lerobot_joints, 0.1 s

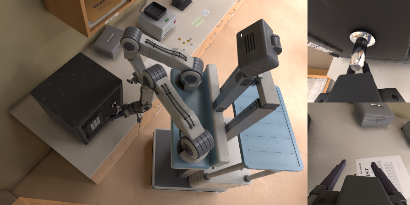R joints 11 65 139 36 -58 1, 579 -365 75, 31 -57 -76, -70 -68 23, 80. L joints -53 70 112 64 -55 -38, 683 -47 80, 79 18 -58, -19 -83 -52, 17. Torso joints 896. Camera 548 438 1235, -9 -47 -88, -99 -3 12
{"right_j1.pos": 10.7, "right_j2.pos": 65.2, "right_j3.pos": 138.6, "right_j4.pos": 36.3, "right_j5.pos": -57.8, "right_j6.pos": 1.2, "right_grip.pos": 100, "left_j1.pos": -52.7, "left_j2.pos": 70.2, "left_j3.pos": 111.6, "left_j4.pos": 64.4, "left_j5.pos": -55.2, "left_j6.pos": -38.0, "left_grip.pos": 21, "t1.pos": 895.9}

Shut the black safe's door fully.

{"right_j1.pos": 10.8, "right_j2.pos": 65.0, "right_j3.pos": 138.7, "right_j4.pos": 36.3, "right_j5.pos": -57.7, "right_j6.pos": 1.1, "right_grip.pos": 100, "left_j1.pos": -49.8, "left_j2.pos": 66.8, "left_j3.pos": 114.9, "left_j4.pos": 52.1, "left_j5.pos": -45.8, "left_j6.pos": -23.9, "left_grip.pos": 0, "t1.pos": 895.3}
